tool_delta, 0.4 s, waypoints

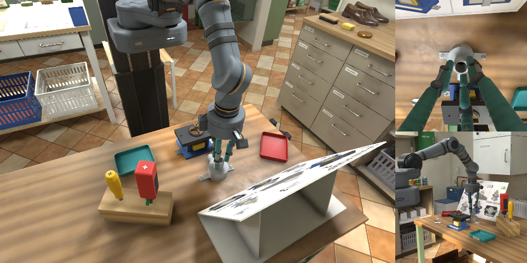R 82 555 443, 0 100 0, -40 1 -92, 31. Base. Camera 637, 1 70 71, 100 -2 0

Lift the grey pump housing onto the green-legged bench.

R499499501500500500517
